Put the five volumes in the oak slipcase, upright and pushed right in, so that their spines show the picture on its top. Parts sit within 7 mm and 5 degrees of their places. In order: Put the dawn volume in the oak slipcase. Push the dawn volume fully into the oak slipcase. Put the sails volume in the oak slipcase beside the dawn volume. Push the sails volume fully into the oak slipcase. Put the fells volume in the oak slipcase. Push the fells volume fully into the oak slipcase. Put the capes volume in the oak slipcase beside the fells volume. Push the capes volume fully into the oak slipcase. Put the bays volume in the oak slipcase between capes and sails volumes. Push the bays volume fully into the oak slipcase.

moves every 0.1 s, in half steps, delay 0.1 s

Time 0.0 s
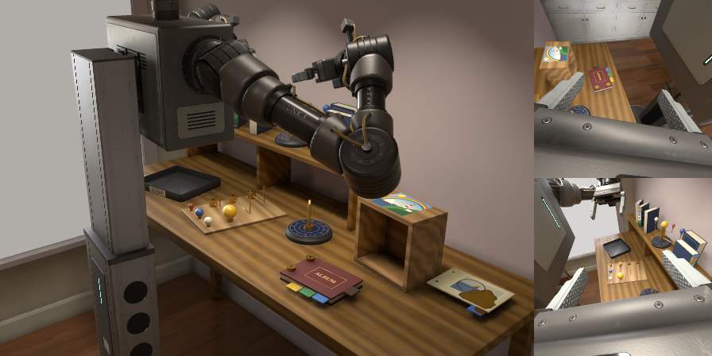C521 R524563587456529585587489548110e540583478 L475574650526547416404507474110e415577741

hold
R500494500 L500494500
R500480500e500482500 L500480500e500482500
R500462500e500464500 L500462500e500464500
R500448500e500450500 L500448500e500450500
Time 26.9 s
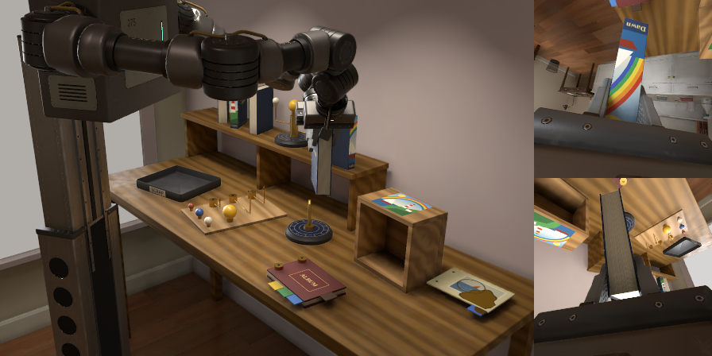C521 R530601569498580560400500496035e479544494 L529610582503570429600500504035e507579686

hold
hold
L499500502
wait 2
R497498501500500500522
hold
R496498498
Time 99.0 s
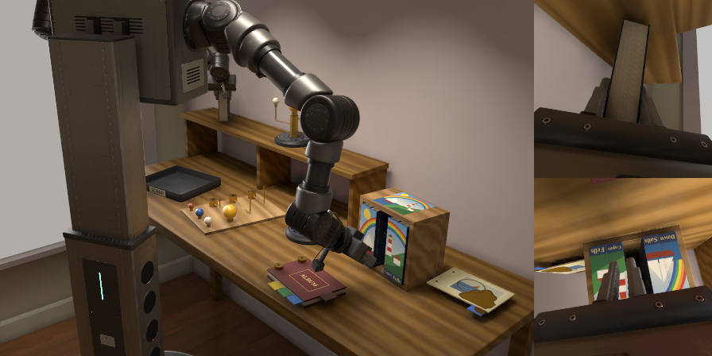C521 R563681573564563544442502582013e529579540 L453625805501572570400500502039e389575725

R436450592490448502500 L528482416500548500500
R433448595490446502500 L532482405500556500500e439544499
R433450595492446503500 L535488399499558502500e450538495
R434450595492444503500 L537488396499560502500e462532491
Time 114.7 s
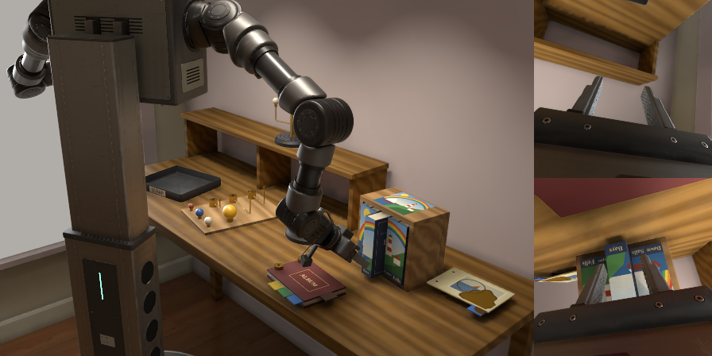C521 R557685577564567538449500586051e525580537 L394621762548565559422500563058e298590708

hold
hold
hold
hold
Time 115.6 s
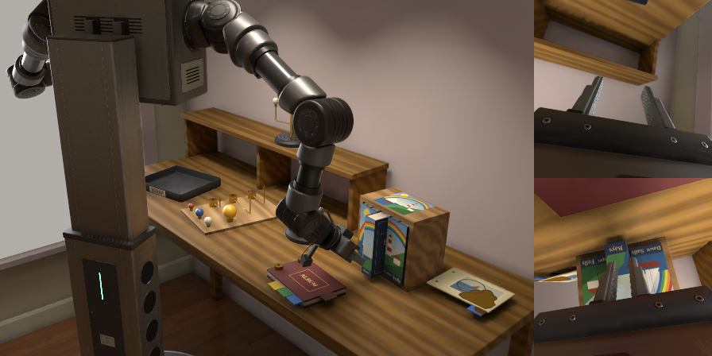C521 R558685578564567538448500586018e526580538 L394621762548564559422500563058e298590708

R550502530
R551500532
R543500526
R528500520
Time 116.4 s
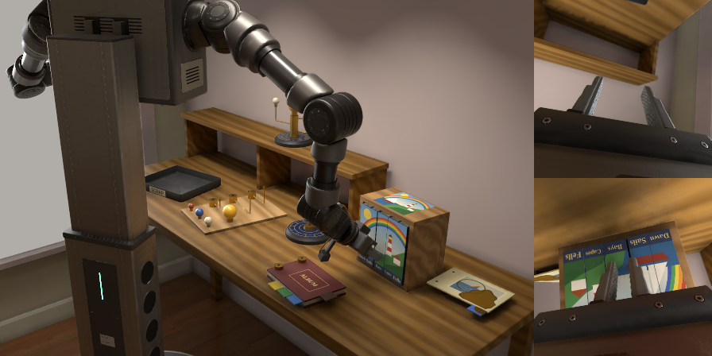C521 R569686584564567538449500586018e531579542 L394621762548564559422500563058e298590708

hold
hold
R490496493501498498504
R471490482502498496538e490498489
R441478464
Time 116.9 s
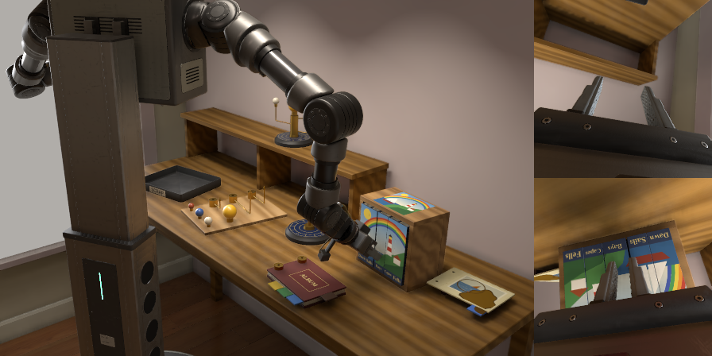C521 R569685584564567538449500586019e531579542 L394621762548564559422500563058e298590708

R428462456501500498536
R435462459
R453472472
R478486486
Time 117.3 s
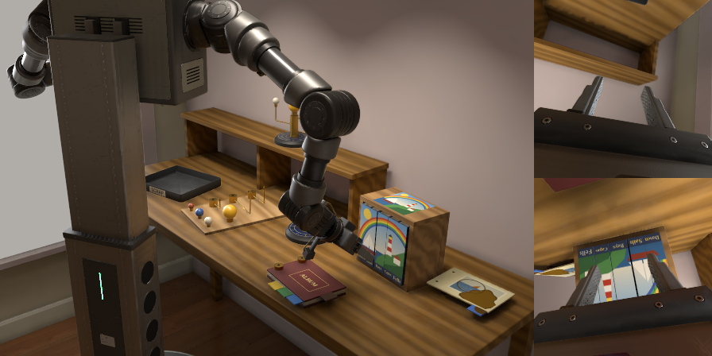C521 R557679577564566539448500585071e528575537 L394621762548564559422500563058e298590708

R492496494
hold
hold
hold
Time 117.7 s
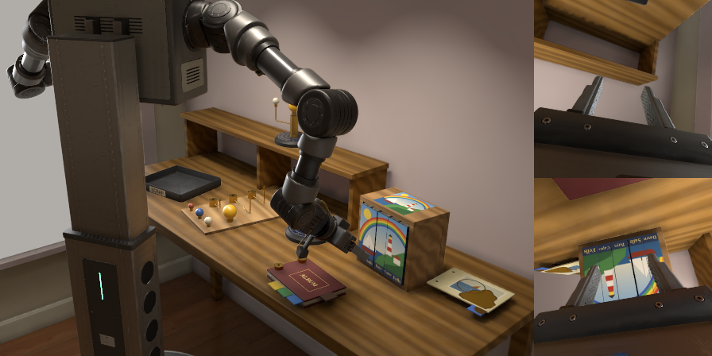C521 R554678575564566539448500585071e527575536 L394621762548565559422500563058e298590708

hold
hold
R500502500
hold
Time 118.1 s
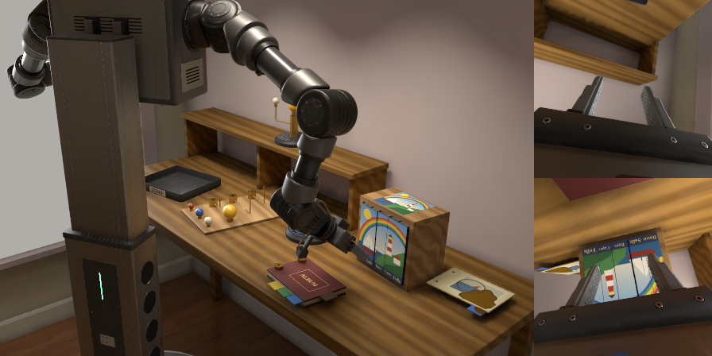C521 R554678575564566539448500585071e527575536 L394621762548564559422500563058e298590708

hold
hold
hold
hold
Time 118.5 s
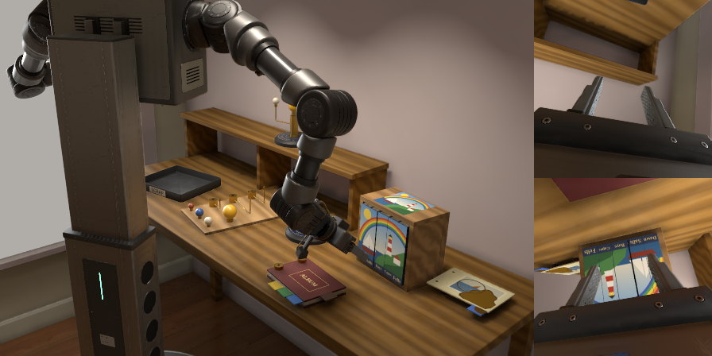C521 R554678575564566539448500585071e527575536 L394621762548564559422500563058e298590708

hold
hold
hold
hold
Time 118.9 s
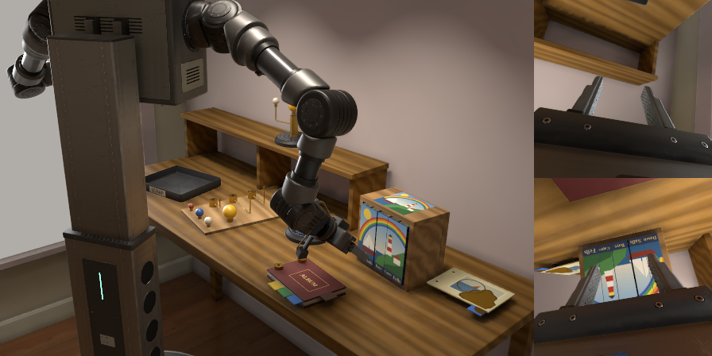C521 R554678575564566539448500585071e527575536 L394621762548564559422500563058e298590708

done
